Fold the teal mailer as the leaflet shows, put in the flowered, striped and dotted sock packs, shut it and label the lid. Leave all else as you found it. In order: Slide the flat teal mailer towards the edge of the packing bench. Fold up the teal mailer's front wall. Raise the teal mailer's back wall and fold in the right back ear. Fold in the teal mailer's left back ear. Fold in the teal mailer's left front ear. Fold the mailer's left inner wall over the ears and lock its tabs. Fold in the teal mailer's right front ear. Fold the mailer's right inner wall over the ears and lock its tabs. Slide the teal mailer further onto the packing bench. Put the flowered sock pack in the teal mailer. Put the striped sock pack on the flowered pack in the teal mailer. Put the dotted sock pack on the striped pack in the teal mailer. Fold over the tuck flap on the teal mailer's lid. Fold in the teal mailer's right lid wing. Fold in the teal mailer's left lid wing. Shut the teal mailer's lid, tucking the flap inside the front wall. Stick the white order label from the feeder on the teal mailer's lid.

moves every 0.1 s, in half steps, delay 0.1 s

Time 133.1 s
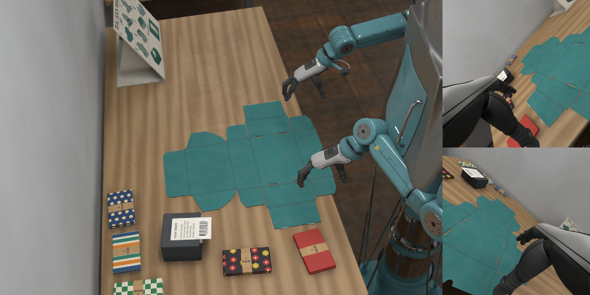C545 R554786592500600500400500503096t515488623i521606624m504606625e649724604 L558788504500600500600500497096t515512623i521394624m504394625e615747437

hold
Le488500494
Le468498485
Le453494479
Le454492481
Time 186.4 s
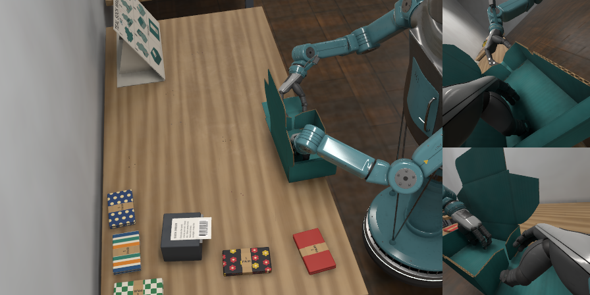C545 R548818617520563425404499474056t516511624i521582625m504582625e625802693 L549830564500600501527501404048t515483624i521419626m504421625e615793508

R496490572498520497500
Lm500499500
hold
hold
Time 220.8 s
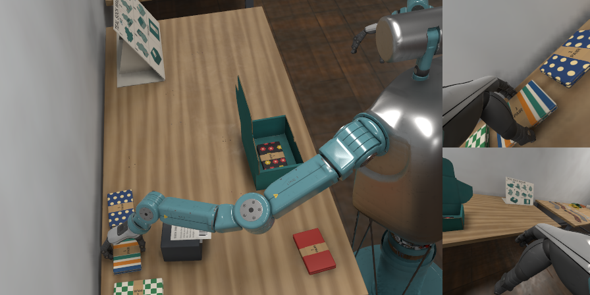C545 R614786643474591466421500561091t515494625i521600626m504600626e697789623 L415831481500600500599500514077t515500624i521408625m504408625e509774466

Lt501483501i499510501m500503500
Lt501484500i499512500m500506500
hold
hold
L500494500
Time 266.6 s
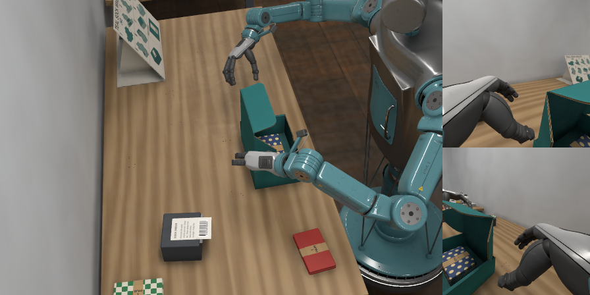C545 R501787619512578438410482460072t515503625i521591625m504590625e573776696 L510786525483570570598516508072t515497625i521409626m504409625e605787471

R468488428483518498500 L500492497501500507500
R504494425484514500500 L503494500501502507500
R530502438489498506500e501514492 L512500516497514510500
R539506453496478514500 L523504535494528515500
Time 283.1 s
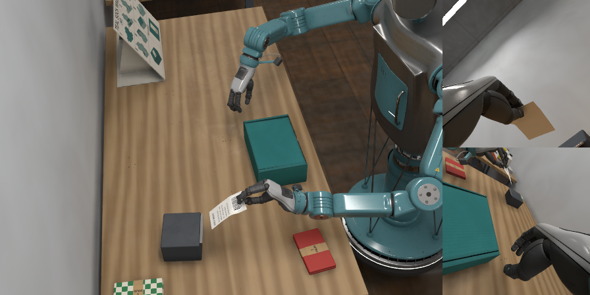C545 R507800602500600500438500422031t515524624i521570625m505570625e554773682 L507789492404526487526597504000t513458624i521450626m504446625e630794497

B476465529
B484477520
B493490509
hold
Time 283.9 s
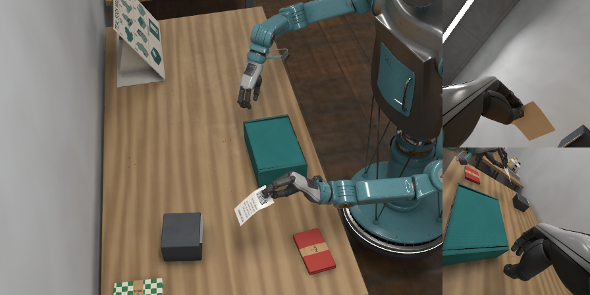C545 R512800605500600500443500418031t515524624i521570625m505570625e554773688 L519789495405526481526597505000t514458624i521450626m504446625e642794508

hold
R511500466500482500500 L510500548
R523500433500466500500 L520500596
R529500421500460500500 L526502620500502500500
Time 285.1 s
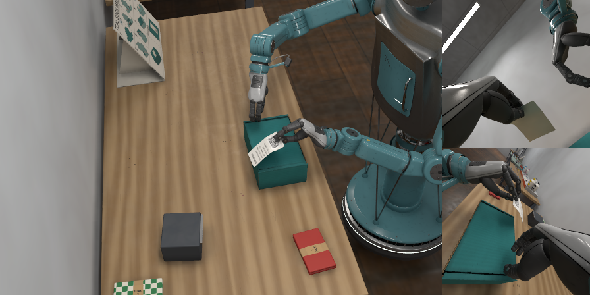C545 R517800589500600500468500405031t515524624i521570625m505570625e553772675 L531790552405526483525597505000t514458624i521450626m504446625e650817538

L520508599500502500500e494506525
L517508589e489500512
L515506577e488500514
L509504547
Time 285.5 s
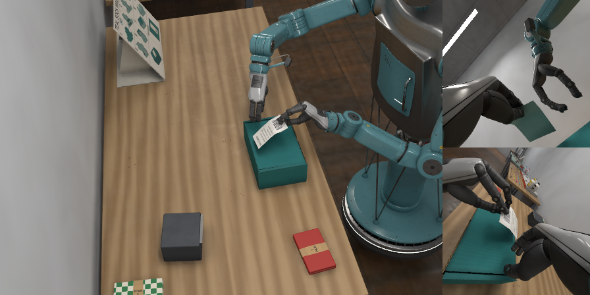C545 R517800589500600500468500405031t515524624i521570625m505570625e553772675 L536791574405526483525597505000t514458624i521450626m504446625e649819546

L504502518
Lt510482493i498514494
hold
hold
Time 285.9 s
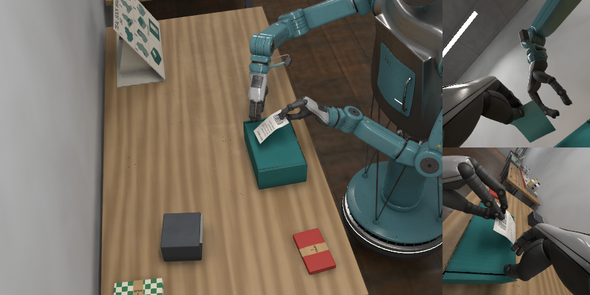C545 R517800589500600500468500405031t515524624i521570625m505570625e553772675 L536792576405526484525597505000t517458624i517449626m504448624e649819547

Lt506481492i503513494
Lt502483493m500501500
L499500498t499484493i503515494
Lt496486494i500517493
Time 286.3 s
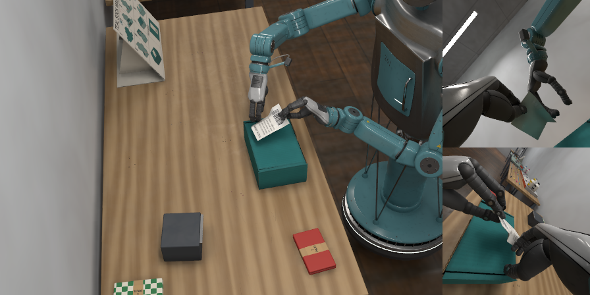C545 R517800589500600500468500405031t515524624i521570625m505570625e553772675 L536792576405526484525597504000t524456623i522447626m504451622e649819547

hold
hold
L502518496
R500500497 L502534493t501485494i492516493m500502499
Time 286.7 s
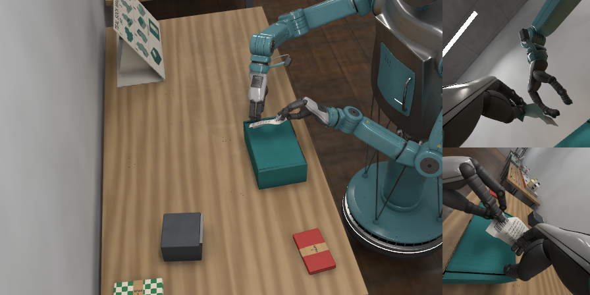C545 R517800589500600500468500405031t515524624i521570625m505570625e553772675 L536793575405526484525597505000t516455623i527452625m504450623e649819547

R503502485500494500500 L503542495t501486494i493509496m500502499
R506504469500490500500 L504540499t502489496
R510506461500488500500 L508538501t503491497i498507497m501502499
R512506457500488500500 L510536503
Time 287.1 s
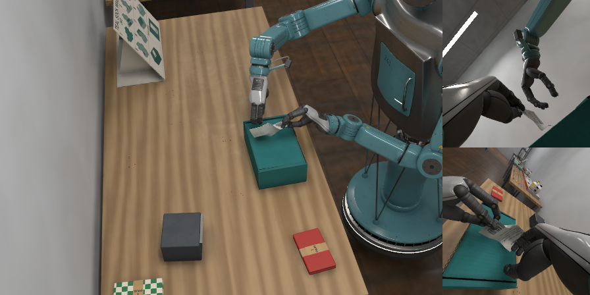C545 R519800584500600500474500403031t515524624i521570625m505570625e553771670 L537801575405525484525597504000t512453622i521450625m503448624e651819545

R512506454500486500500 L510536503t504490496i499509496
R511510456500486500500 L508532501t504488495i498511495m501505498
R513514462500486500500 L506520501t504485493i497513494
R514522469500488500500 L502514499t504484493m500507497
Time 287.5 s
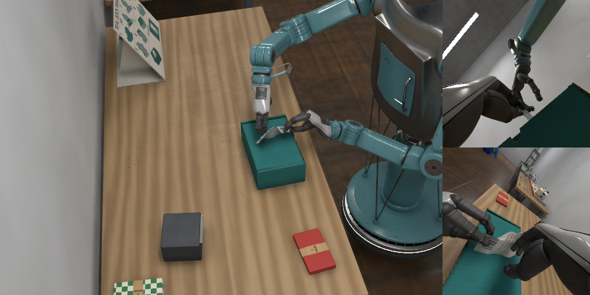C545 R521802575500600500484500401031t515524624i521570625m505570625e554771661 L539806575405525484525597504000t513454623i522449626m504446625e653819544

R512530480500488500500 L498510501
R511534491500488500500 L498508501i499514494
R509532498498490501500 L500508503
R507528499498492501500 L500508503
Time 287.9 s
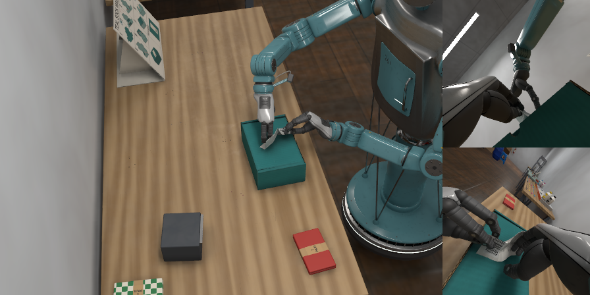C545 R524808573500600500492500400030t515524624i521569625m505570625e555773659 L540807575405525483525597505000t512454623i520449626m503446625e653819544

R504526502500494500500 L498508504
R502524503502494499500 L498500501500502500500
Ri500504501
Ri500504502 L498498501
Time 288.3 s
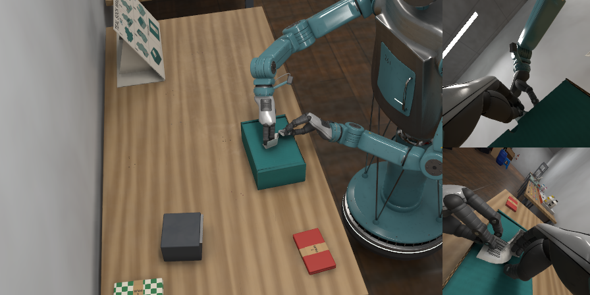C545 R524809572500600498496498400030t515524624i521567624m505570625e556774659 L540808575405525484525597504000t513455623i520449626m503447625e653819544

Ri501505502
hold
Ri501506502
R504524505i501507502 Lt504486494i500512495m501504498
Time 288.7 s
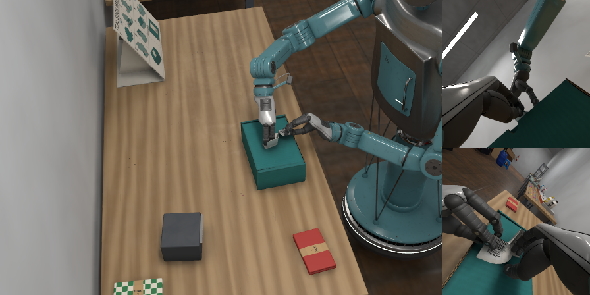C545 R524809572500600498496498400030t515524624i521567624m505570625e556774659 L539808575405525484525597504000t513455623i520449626m503447625e653819544

Ri501508502 L500496500t503497498i500503498m500498499
R504526505 Lt502509501i501490501m501492501
R504528505i501509502 L498496501t502513501i500488500m501490501
R502528503i501509503 L498496501t502513501i500487500m501490501
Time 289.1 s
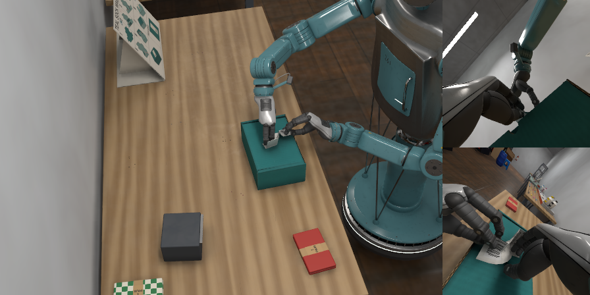C545 R525810573500600498496498400031t515524624i521571626m505570625e556775659 L540807575405525484525597504006t515463624i521443626m503441625e653819544

R500526503 L499500498t501510500i500494499
L500502497t501508500i500498500m500498500
Ri501505501m499501500 L503504498
L504504499t500507501m500501500
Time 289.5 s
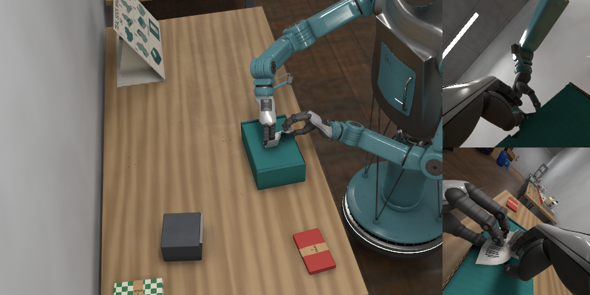C545 R525810572500600497496497400031t515524624i521571626m504570625e556775659 L540806576405525484525597504016t516468623i521437625m504436625e653819544

L506506501t500500501i500501500
Ri500505500 L507506499t500493499i500505498m500502499
L507506499t501487496i499508497m500504498
Ri500504500 L510502500t500491497i499505498m500503499
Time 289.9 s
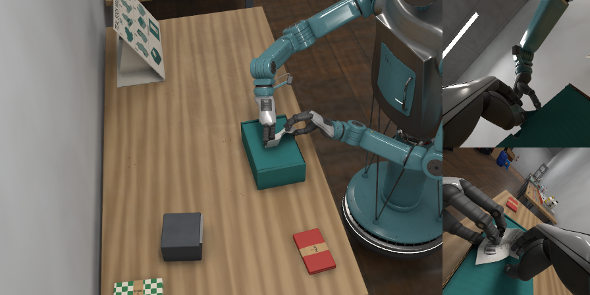C545 R525810572500600498496498400032t515524624i521571626m504570625e556775659 L542807576405526484525597504009t516464623i521441624m504438624e654819544

Rt501499500m501500500 L514500502t500499500i500499501m500501500
L522498505
Ri500504500 L532498508t502499500i500498501
Rm500500501 L542500510t502496499m500501500
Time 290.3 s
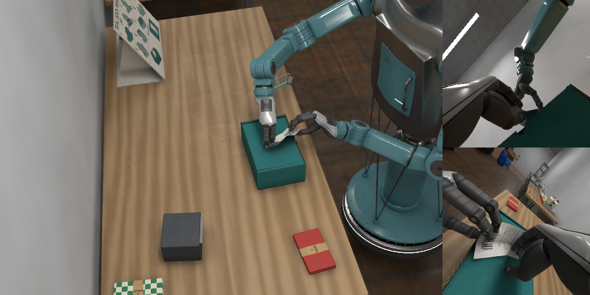C545 R525810572500600498496498400032t515524624i522571625m504570625e556774659 L546806576405526484525597504010t514465623i521441624m504439624e658819543

Ri499503501 L550504509t501505501i500497501m500499501
L541504506
Ri499501501 L520504502
Rt502500501 L503502500
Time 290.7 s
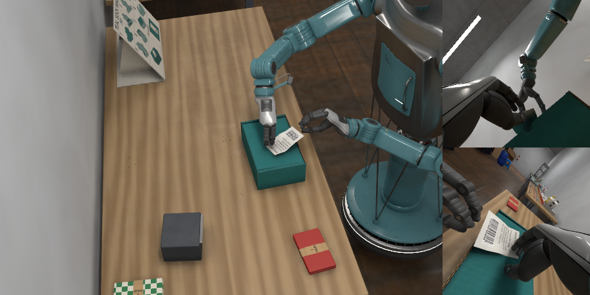C545 R525810572499600498496498400032t514523624i521571626m504569625e556775659 L554806578405526484525597504015t515468624i521438625m504438625e665820542

Rm500501501
Ri500501500
hold
Rt503500501
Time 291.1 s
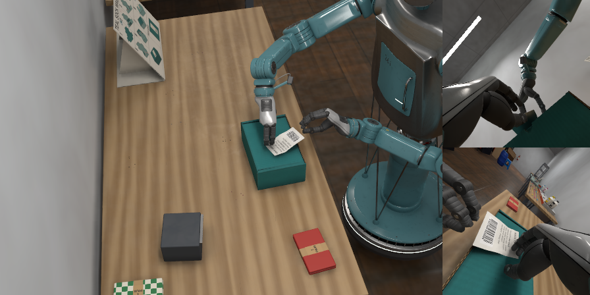C545 R525810572499600499496499400032t514524624i521572626m504569625e556774659 L554806578405526484525597504016t515469624i521438625m504438625e665820542

Ri499500500 L496502498
Ri500499500m500502501 L494504499
Rt503499500
L497502500
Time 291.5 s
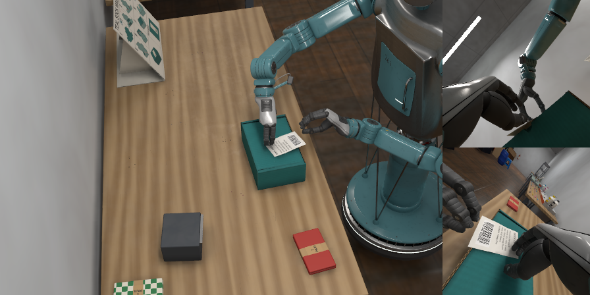C545 R525810572499600499496499400031t515524625i521572626m504569625e556774659 L554807578405526484525597504016t515469624i521438625m504438625e664820542

Ri500498500
hold
hold
Ri500498500
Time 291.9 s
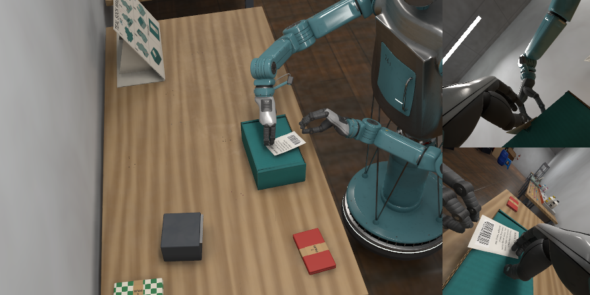C545 R525810572499600499496499400032t515523624i521571626m504569625e556774659 L554807578405526484525597504016t515469624i521438625m504438625e664820542

hold
Rt503500500m499503501 L498502497500498500500
Ri500497500 L500508490500492500500
L502514480500484500500
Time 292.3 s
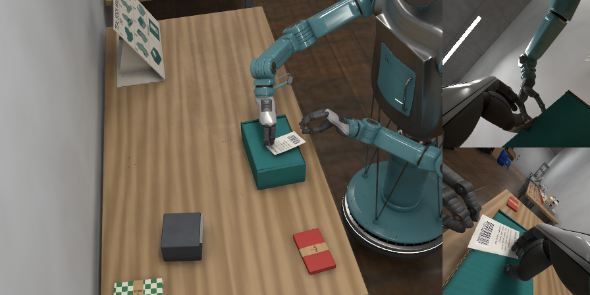C545 R525810572499600499496499400032t515523624i521571626m504569625e556774659 L554807577405525482525597505016t515469624i521438625m504438625e664820543

L502516473500480500500
L498514471500480500500
Rm500503501 L490510477502486499500
L483506485502492499500
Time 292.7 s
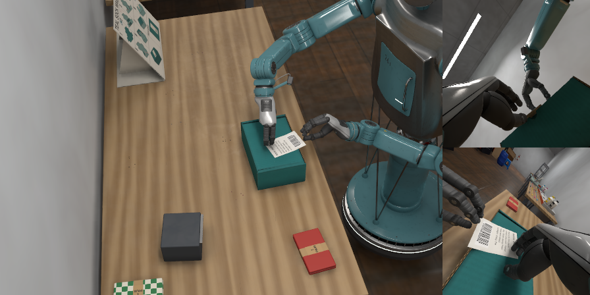C545 R525810572499600498496498400032t515523624i521570626m504570625e556775659 L554810571408525470524597508016t515469624i521438625m504438625e664821546

Rt503501500 L480502491
L479498493
Ri500497499 L482496497
L485496497
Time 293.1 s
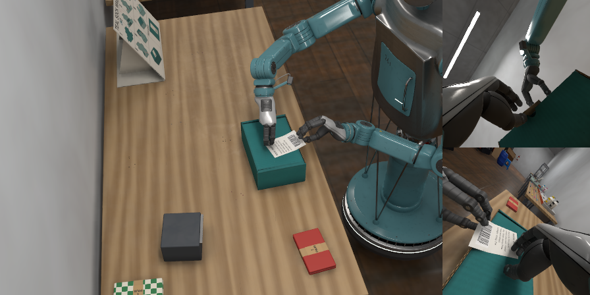C545 R525810572499600498496498400032t515523624i521571626m504570625e556775659 L550809570408526469524597509016t515469624i521438625m504438625e661821547

L490498497
Ri500498500m500502502 L493500498
Rt503501501i500501501
hold
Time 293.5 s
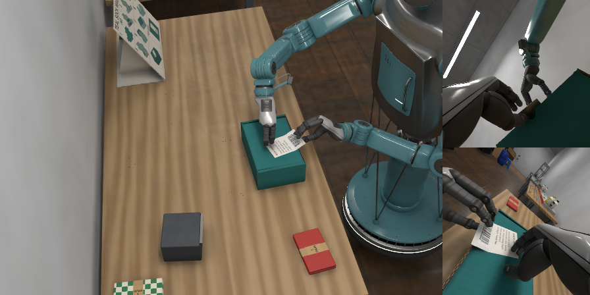C545 R525810572499600499496499400030t515524624i521568625m504571625e556774659 L549809570408526469524597509017t515470624i521438625m504438625e661821547

Ri500502501m501502502 Lt500499500
Ri500503500
hold
Rt503500500i500503500 Lt500495500i500505500m500505500
hold
Ri500499500m500501502 L496500498t500494500i500506500m500505500
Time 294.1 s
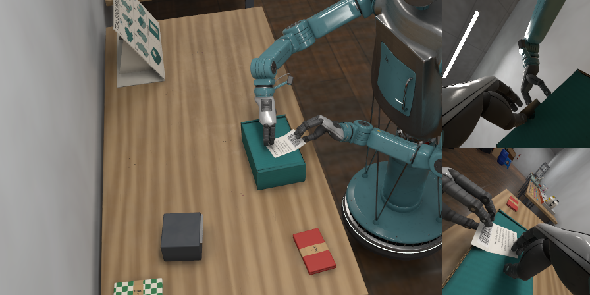C545 R524810572499600499496499400031t516524625i521570625m505571625e556774659 L549809570409526469524597509012t515468625i521441626m504441625e661821547

Rt502500500i500499500 Lt501493500i500506500m500505500
Rm499501502 Lt501492499i500506500m500505500
Lt501491499i500506500m500505500
R502520506 Lt501490499m500504500
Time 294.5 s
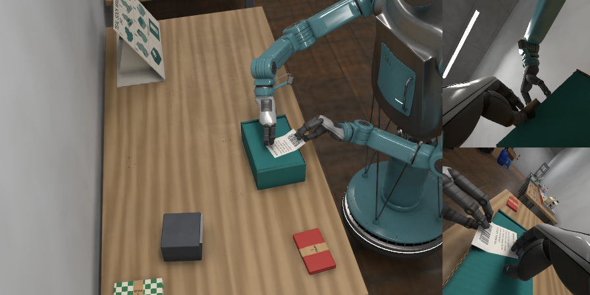C545 R524810572499600498496498400031t515523625i521569625m504570625e556774659 L549809570409526469525596509004t515466626i521448626m504447626e661821547

R501506504m500502501 L492500496t501491498i500503499m500501500
R499494508 Lt501484495i500507497m501504498
R498484514t499500500 L492498496498500501500t502478492i499512495m501506497
R495480529t498500500 Lt503476491i498515494m501507497
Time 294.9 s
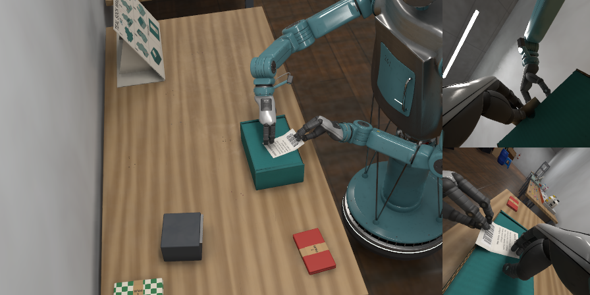C545 R524808574500600500496500400032t517524625i521569625m504571626e555774660 L548809569409526469524597509000t515461625i522449626m504450625e660821547

R491488546m500499499 Lt502478491i498516493
R490504552e495502548 Lt502479492
R492518542t499500500
R497526525m500499500
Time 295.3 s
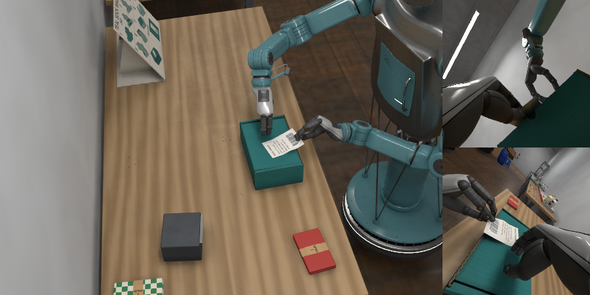C545 R523807582500600500496500400031t516524625i521569625m504570625e554774667 L548809569408526469524597508000t515460625i518450625m505451625e660820547

R499528511
R498522504 L500500500
R498522504
L497496500
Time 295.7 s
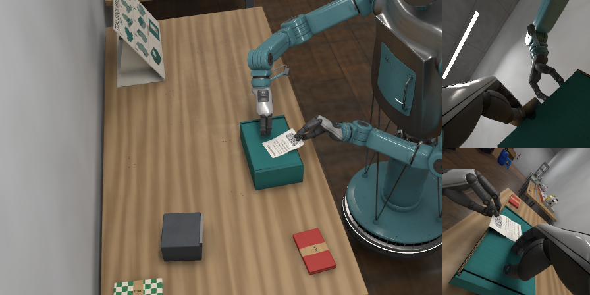C545 R523810584499600499496499400031t515524624i521569625m504570625e555776670 L548809569408526469524597508000t515460625i518450625m505451625e660820547

L493490498
L489484496
L484480492
L483482491
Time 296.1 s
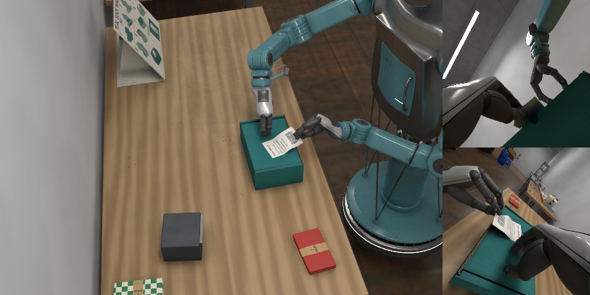C545 R523810584499600499496499400031t515524624i521569625m504570625e555776670 L546805569408525469524597508000t515459625i518450625m505452625e659820547

L481486489t501480492i501517493
L485492494
L490496497
Ri500501500 Li498512495
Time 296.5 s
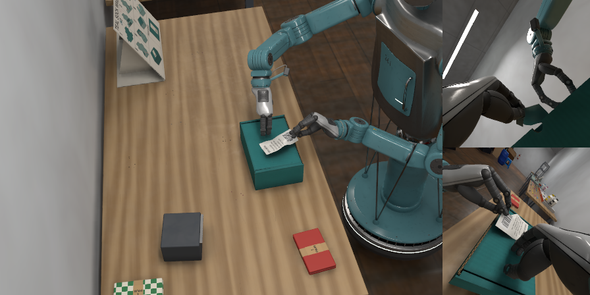C545 R523810584499600499496499400031t515524624i521569625m504570625e555776670 L544803567408526469524597508000t515459625i522453625m505452624e657820547

hold
Rt499500500
hold
L497498500
L494492499
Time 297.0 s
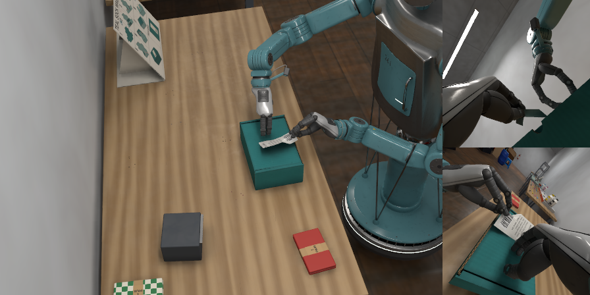C545 R523810584499600499496499400031t515524624i521570625m504570625e555776670 L544803567408526469524597508000t514459625i522453625m505452624e657820547

L494490499
L494490499
L494490499t503480492
L493490498
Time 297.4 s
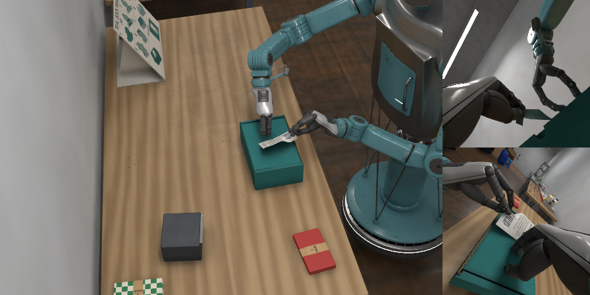C545 R523810584499600499496499400031t515524624i521570625m504570625e555776670 L543801567408526469524597508000t514459625i522453625m505452624e656820548

L493490498
L493492501
Rt498500500 L493492501
L494490499
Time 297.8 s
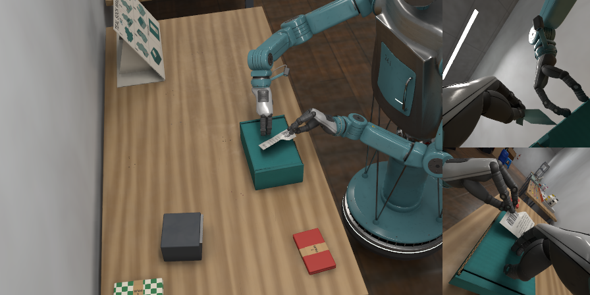C545 R523810584499600499496499400031t515524624i521570625m504570625e555776670 L542798567408526469524597508000t514459625i522453625m505452624e655820548

L494490499
L494490499e489498493
L494490499e488498489
Ri500499500m500500501 L494490499e488496489
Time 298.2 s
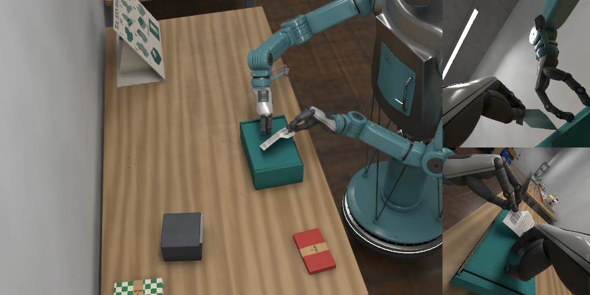C545 R523810584499600499496499400031t515524624i521570625m504570625e555776670 L541796567408526469524597508000t514459625i522453625m505452624e653820547

L493490501e488496492
L494490499t504480492e491496495
L494490499
L494490499
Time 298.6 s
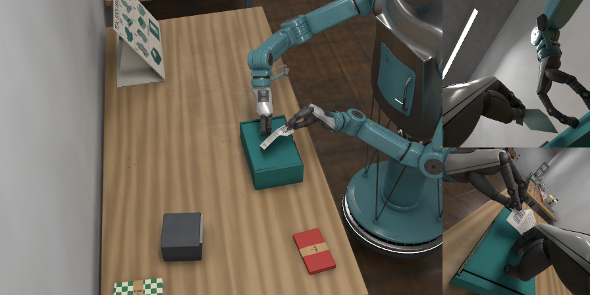C545 R523810584499600499496499400031t515524624i521569625m504570625e555776670 L540794567408526469524597508000t515459625i522452625m505452624e652819546

Ri500501500 L494490499
L494490499
Rt498500501 L494490499
L494490499
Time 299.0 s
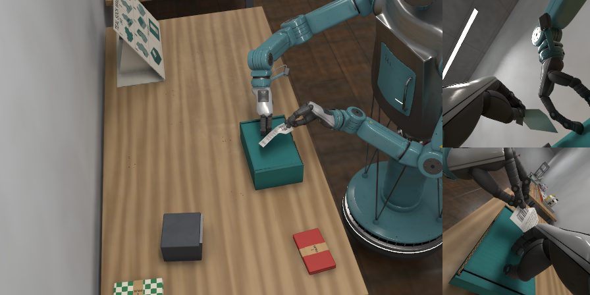C545 R523810584499600499496499400031t515524624i521570625m504570625e555776670 L540791567408526469524597508000t515459625i522452625m505452624e651819546

L496490498e492498493
L496490498e488496489
L496490498e488496489
Rt498499500 L496490501e490494490
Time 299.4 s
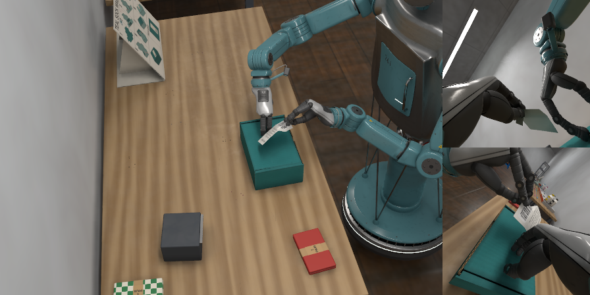C545 R523810584500600499496499400031t515524625i521570625m504570625e555776670 L539789567408525469524597508000t515459625i522452625m505452624e649818545

L496492501t505480492e491494492
L497494500e493496495
hold
hold
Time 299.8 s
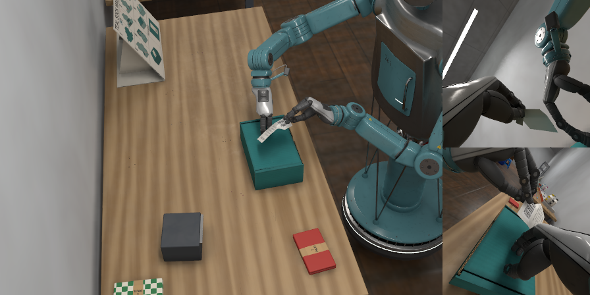C545 R523810584499600499496499400031t515524625i521570625m504570625e555776670 L539787567408526469524597508000t515459625i522452625m505452624e647818543

Li497512494m500501500
Rt498499499 Lm500495500
Lt505481492i497513494
Lm501495500
